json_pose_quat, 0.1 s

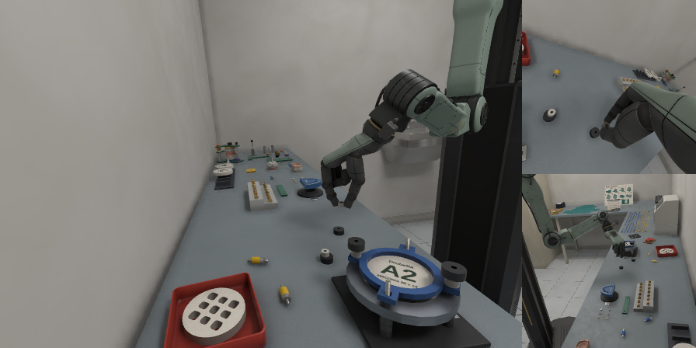R 510 -46 93, 0 0 -100, 37 -93 0, 1, tips 20 42 148, 21 71 150, 8 53 76, -14 50 68. Camera 929 355 317, -44 -86 -25, -88 48 -8
{"arm": {"position": [0.510, -0.046, 0.093], "rotation": [0.001, -0.982, -0.189, -0.001], "gripper": 0.001, "thumb": [0.020, 0.042, 0.148], "index": [0.021, 0.071, 0.150], "middle": [0.008, 0.053, 0.076], "ring": [-0.014, 0.050, 0.068]}}

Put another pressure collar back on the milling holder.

{"arm": {"position": [0.519, -0.006, 0.121], "gripper": 0.000, "thumb": [0.021, 0.051, 0.146], "index": [0.023, 0.062, 0.147], "middle": [0.008, 0.054, 0.075], "ring": [-0.014, 0.052, 0.067]}}
